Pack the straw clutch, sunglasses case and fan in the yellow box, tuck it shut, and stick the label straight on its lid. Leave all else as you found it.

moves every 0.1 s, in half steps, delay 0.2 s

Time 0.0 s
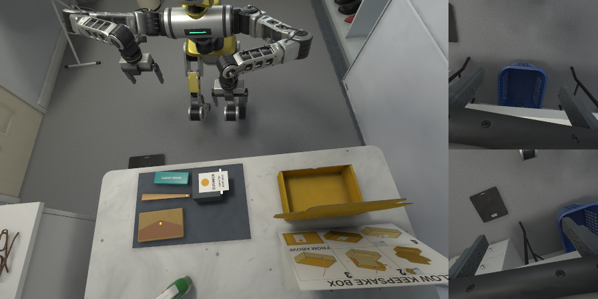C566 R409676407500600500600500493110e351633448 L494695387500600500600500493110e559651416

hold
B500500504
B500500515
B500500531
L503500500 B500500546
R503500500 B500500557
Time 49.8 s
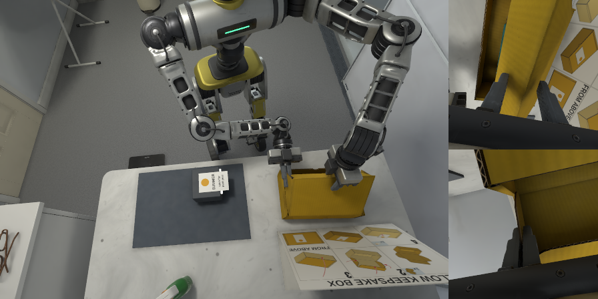C566 R542691296505520402600502505002e470661341 L573678296500599484505484401043e603610369

R507502507503494497523
hold
hold
hold
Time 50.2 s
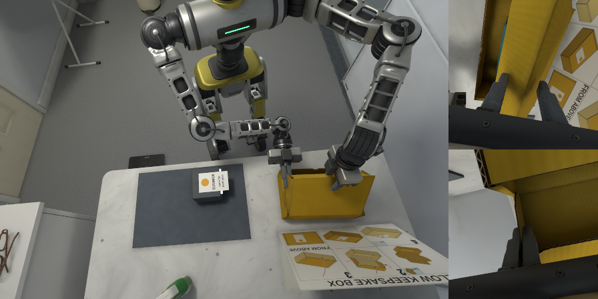C566 R542691296505520402600502505006e470661341 L573678296500599484505484401042e603610369

R503494513
R500484554
R491472583e495510507
R465462569
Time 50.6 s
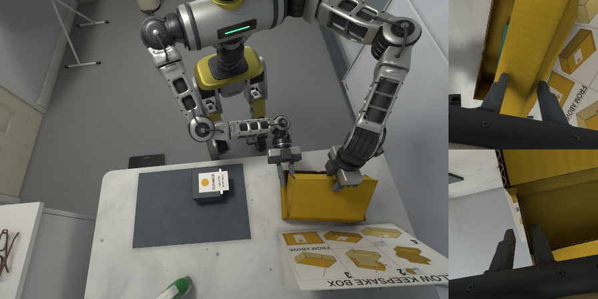C566 R542692297507521402600502507025e469661341 L574678295501599483505483402044e603610369

R440454535503500500503
R430452511508498503500 L497510500500498500500
R435458505518496508500e432500483 L498512504497498500500
R449468508533494516500 L501516510492500499500
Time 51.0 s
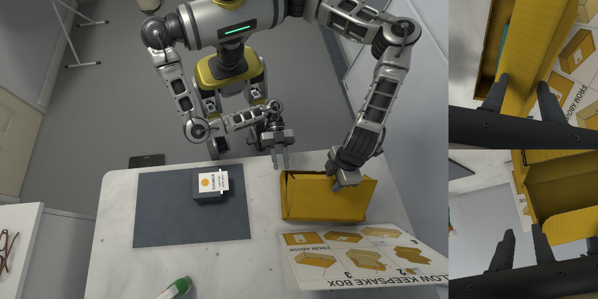C566 R535684310508522403600501508029e463662340 L574679295501598482505482402043e603610369

R462480515545490521500 L501522513486500499500
R469484519551488524500 L500530521480500499500
R473488521552486526500e490482482 L500534524477500499500
R479490519547488523500e497450460 L499534520479500500500
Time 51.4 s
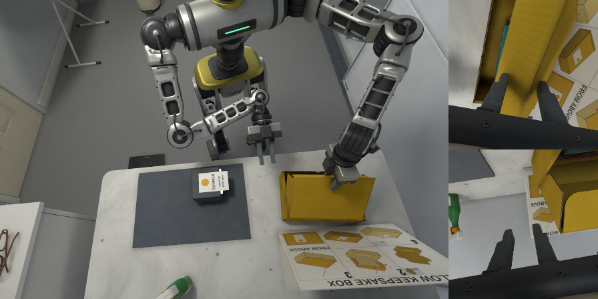C566 R524677313510545411598509515028e451661336 L574681297502597476506475403043e606611372

R482490516540492518500e499428448 L498530515482500500500
R479490516537492518500e496428453 L498530515483500502500
R475488520545490521500e495438464 L498534515483500502500
R473484524554488524500e492442470 L499540517483500499500
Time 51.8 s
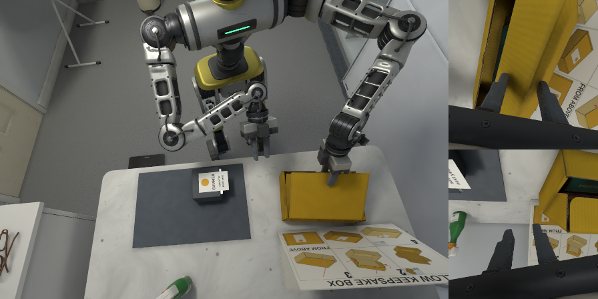C566 R519674317508571430595517527028e450652329 L574686301503592462505462408043e612613379

R470484527555488526500e494444476 L498540515486500499500
R467488524552490529500e494446478 L498536513
R465500515539492532500e503448482 L499522514514500501500
R464518505522494537500e511452485 L499508517531500502504
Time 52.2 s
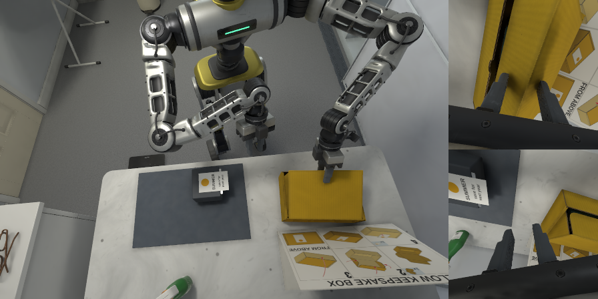C566 R513671322497593463588520543028e448640322 L573694305503586449505449414043e615619383

R461540495503498543500e523458490 L499502517540498502500
R460556485486500547500e539468495 L499504517541498504508
R458566476473500551500e557474501 L500508518541500504500
R458572473467500553500e568484507 L500508516540500502509
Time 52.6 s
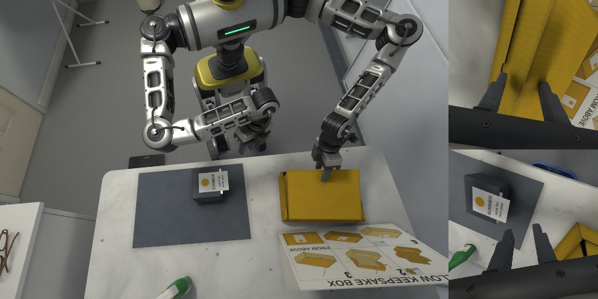C566 R505675323472594479578535551028e450629319 L573696308503593464506464407048e612617380

R459572472466500552500e578498516 L499508514537500502500
R463564474469500546500e572510521 L498510513531500502504
R478536485481500527500e543510515 L498518510518500500500
Re515500505 L498524507506500500510
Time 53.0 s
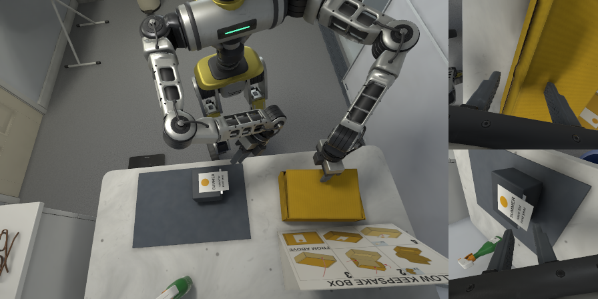C566 R496690318440569460557572539028e464626320 L573697311500600492506492401066e607616373

R499502501 L498530510
R500502500500498500500 L501530510
L499526508
L501520504
